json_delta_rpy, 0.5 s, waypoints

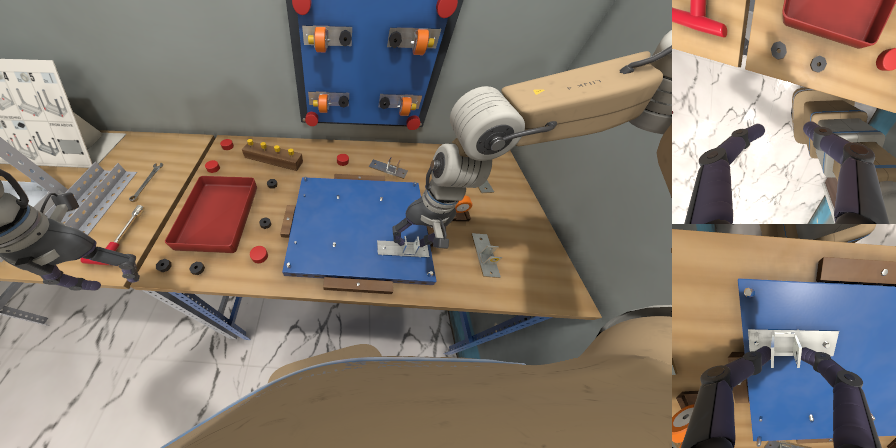R 337 -268 62, 3 5 -100, 31 95 5, 29, tips 0 -21 145, 0 25 147. L 348 320 154, 0 0 -100, 0 -100 0, 45, tips 0 31 146, 0 -30 146. Base. Camera 91 -18 555, 56 -14 -81, -25 -97 0

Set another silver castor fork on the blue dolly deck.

{"right": {"position": {"x": -12.1, "y": -36.4, "z": 31.2}, "rotation": {"roll": -3.1, "pitch": 1.7, "yaw": 16.4}, "grip": 0.36, "thumb": {"thumb_x": 0.0, "thumb_y": -9.8, "thumb_z": 1.3}, "index": {"index_x": 0.0, "index_y": 6.1, "index_z": 0.0}}, "left": {"position": {"x": 0.0, "y": 0.1, "z": 0.0}, "rotation": {"roll": 0.0, "pitch": -0.1, "yaw": 0.0}, "grip": 0.36, "thumb": {"thumb_x": 0.0, "thumb_y": 0.7, "thumb_z": -0.5}, "index": {"index_x": 0.0, "index_y": -0.1, "index_z": -0.1}}}
